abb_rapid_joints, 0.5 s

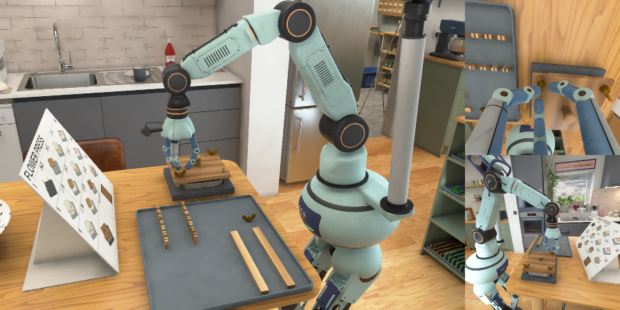R joints 4 19 95 1 59 111, 491 -31 1054, 0 0 -100, -42 -91 0, 21, tips 0 -12 143, 17 10 147, -23 5 147. Torso joints 287. Base. Camera 654 996 1545, -27 -87 -40, -96 29 2
MoveAbsJ [3.6,19.1,95.1,0.7,58.9,110.9], vmax, fine, tool0;
g_MoveTo 20.6;
Set_thumb [0.0,-11.6,142.9];
Set_index [17.5,9.9,146.7];
Set_middle [-22.7,5.2,147.1];
Set_torso [287.1];
Set_base [0.0,0.0,0.0];

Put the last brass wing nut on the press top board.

MoveAbsJ [-10.8,8.0,111.2,-1.6,54.1,87.1], vmax, fine, tool0;
g_MoveTo 24.3;
Set_thumb [0.0,-19.4,146.3];
Set_index [17.9,9.6,146.8];
Set_middle [-18.0,9.2,146.6];
Set_base [0.1,0.0,0.0];
